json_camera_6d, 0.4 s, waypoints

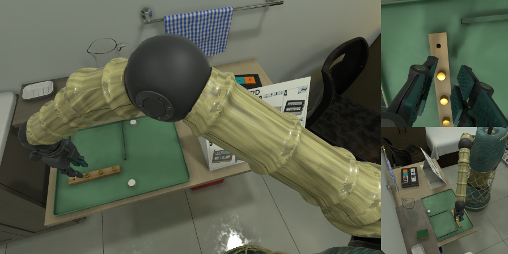R -408 150 762, 1 57 82, 11 -82 57, 29. Base. Camera 800, 0 -57 -82
{"arm": {"position": [-0.408, 0.150, 0.762], "rotation": [-0.994, -0.087, 0.073, 0.113, -0.816, 0.566], "gripper": 0.029}, "base": [0.000, 0.000, 0.000]}

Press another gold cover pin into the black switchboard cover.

{"arm": {"position": [-0.410, 0.153, 0.765], "rotation": [-0.994, -0.090, 0.068, 0.112, -0.816, 0.568], "gripper": 0.029}, "base": [0.000, 0.000, 0.000]}
